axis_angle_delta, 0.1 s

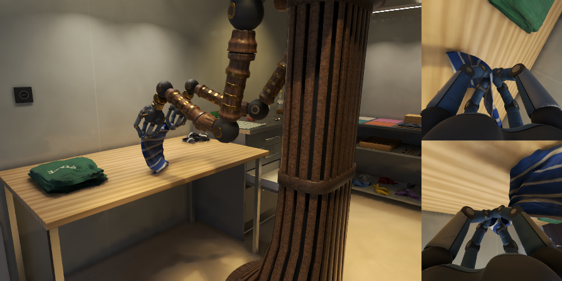R 801 12 1000, 47 17 -87, 34 87 35, 0, tips 0 -8 175, 11 -1 176, 0 11 176, -11 0 176. L 709 275 996, 47 17 -87, 34 87 35, 1, tips 0 12 175, 11 2 173, 2 -9 173, -10 2 173. Base. Camera -596 1129 1319, 68 -70 -22, -72 -69 0

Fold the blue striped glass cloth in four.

right position: 1.9 0.6 -1.6; rotation: -0.29 0.96 0.00 1.2; thumb: 0.0 2.3 -1.8; index: -3.7 0.1 -3.1; middle: 0.0 -3.8 -3.2; ring: 3.7 0.0 -3.2
left position: 1.8 0.7 -1.6; rotation: -0.29 0.96 0.00 1.2; gripper: 0.0; thumb: 0.0 -2.2 -1.6; index: -3.1 -0.2 -2.5; middle: -0.2 3.1 -2.6; ring: 3.2 -0.3 -2.6
base: 0.0 0.0 0.0
